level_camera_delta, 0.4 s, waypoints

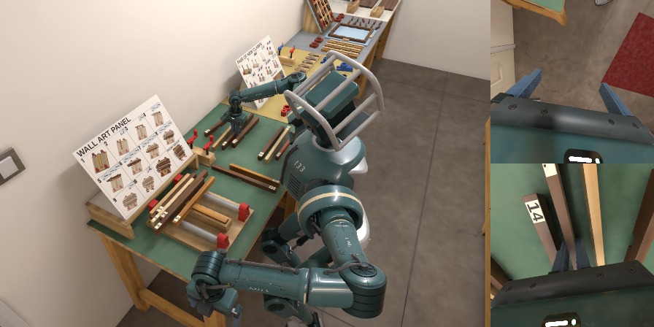R -43 1035 1348, 0 100 0, -88 0 47, 13. L -71 830 347, 0 100 1, 91 0 -42, 110. Base. Camera 1059, 0 68 73, 100 -1 0

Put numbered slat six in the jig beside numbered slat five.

R491446472500500500487 L500500500 B500500500
